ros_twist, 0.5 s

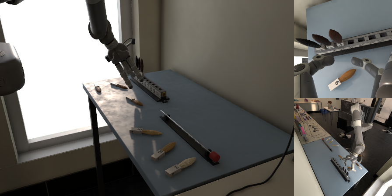R 685 394 75, 55 -1 -83, -29 -94 -18, 42, tips 0 -34 158, 30 125 157, 0 32 160, -30 125 157. Camera 130 -786 500, 43 81 -40, 88 -48 -2

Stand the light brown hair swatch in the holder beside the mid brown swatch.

twist: {linear: {x: -0.047, y: 0.010, z: 0.009}, angular: {x: 0.40, y: 0.36, z: -0.48}}
gripper: {position: 0.042}
thumb: {thumb_x: 0.000, thumb_y: 0.000, thumb_z: 0.000}
index: {index_x: 0.000, index_y: 0.000, index_z: 0.000}
middle: {middle_x: 0.000, middle_y: 0.000, middle_z: 0.000}
ring: {ring_x: 0.000, ring_y: 0.000, ring_z: 0.000}
